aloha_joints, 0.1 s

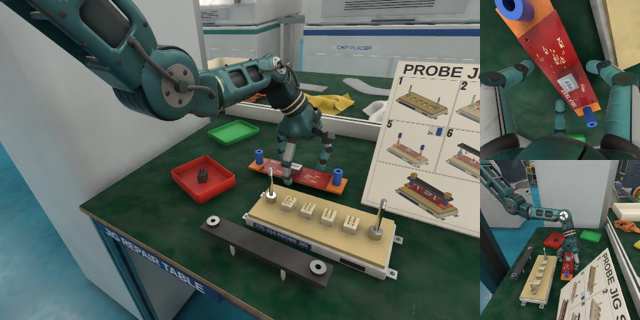R joints 12 28 57 -35 -64 -117, 550 -154 29, 0 0 -100, -42 91 0, 95, tips 0 -56 152, 48 28 153, -48 28 153. Torso joints 765. Base. Camera 9 -303 408, 73 42 -53, 46 -89 -8
[0.201, 0.493, 1.001, -0.614, -1.122, -2.037, 0.64, 0.000, -0.056, 0.152, 0.048, 0.028, 0.153, -0.048, 0.028, 0.153, 0.765, 0.000, 0.000, 0.000]

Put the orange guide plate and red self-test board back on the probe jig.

[0.201, 0.495, 0.973, -0.624, -1.098, -2.017, 0.64, 0.000, -0.055, 0.153, 0.049, 0.027, 0.153, -0.049, 0.028, 0.153, 0.765, 0.000, 0.000, -0.001]
